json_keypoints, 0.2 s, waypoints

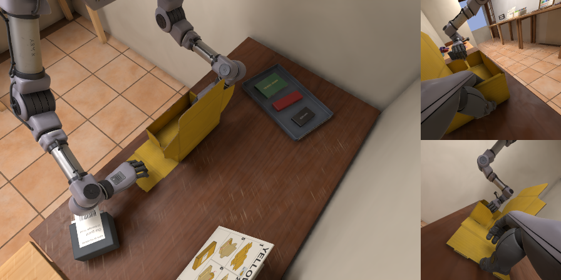R 302 -275 832, -1 47 -89, -3 88 47, 37, tips 14 17 125, 22 70 125, 5 69 125, -13 70 121, -33 70 109. L 242 122 822, -28 -4 -96, 1 100 -5, 4, tips 18 -51 122, 23 -71 125, 5 -70 124, -13 -68 122, -33 -69 109. Base. Camera 730 -384 1769, -31 38 -87, 72 69 5
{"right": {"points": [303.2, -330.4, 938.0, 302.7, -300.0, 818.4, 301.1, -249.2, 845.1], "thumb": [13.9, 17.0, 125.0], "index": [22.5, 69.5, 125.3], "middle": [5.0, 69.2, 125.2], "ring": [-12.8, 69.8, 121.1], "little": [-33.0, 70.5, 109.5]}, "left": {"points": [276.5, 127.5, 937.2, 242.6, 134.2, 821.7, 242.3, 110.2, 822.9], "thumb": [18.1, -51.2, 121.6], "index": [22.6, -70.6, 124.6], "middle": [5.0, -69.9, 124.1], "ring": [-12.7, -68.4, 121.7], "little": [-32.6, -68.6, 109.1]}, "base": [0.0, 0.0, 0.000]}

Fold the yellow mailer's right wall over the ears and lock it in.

{"right": {"points": [303.3, -326.3, 951.5, 302.4, -288.4, 835.7, 301.2, -250.5, 856.1], "thumb": [15.6, 27.0, 124.0], "index": [22.2, 69.6, 125.2], "middle": [5.0, 68.9, 125.8], "ring": [-13.2, 70.5, 121.2], "little": [-33.3, 70.5, 109.5]}, "left": {"points": [276.2, 126.8, 929.9, 239.9, 132.1, 815.2, 239.8, 112.1, 816.0], "thumb": [18.1, -65.9, 113.9], "index": [21.6, -62.6, 123.6], "middle": [5.0, -67.0, 123.4], "ring": [-12.8, -66.4, 120.6], "little": [-32.8, -68.7, 109.0]}, "base": [0.2, -0.1, 0.000]}
